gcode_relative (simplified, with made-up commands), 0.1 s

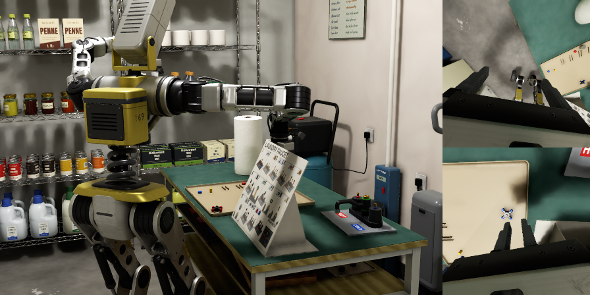R 381 -370 124, 0 0 -100, -57 -82 0, 22. L 511 264 410, 0 0 -100, 2 -100 0, 110. Base. Camera -1358 -988 581, 88 43 -19, 44 -90 -2

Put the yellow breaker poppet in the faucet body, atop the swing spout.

T1 G91 G1 X4.1 Y24.2 Z-2.6
